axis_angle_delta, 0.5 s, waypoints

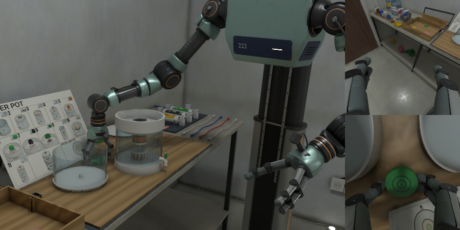R 468 -491 26, 0 0 -100, 99 -15 0, 62, tips 0 -42 146, 12 37 147, -12 36 146. L 565 294 232, 71 -44 -55, -54 -84 -2, 126, tips 0 75 145, 12 -74 147, -12 -74 147. Base. Camera 1259 621 597, -72 -65 -27, -68 73 5

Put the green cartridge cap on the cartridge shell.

right position: 0.0 -0.5 2.6; rotation: 0.01 0.09 1.00 1.5; gripper: 4.5; thumb: 0.0 3.3 -0.8; index: 0.0 -2.6 -0.6; middle: 0.0 -2.7 -0.6
left position: 0.0 0.0 0.0
base: 0.0 0.0 0.0
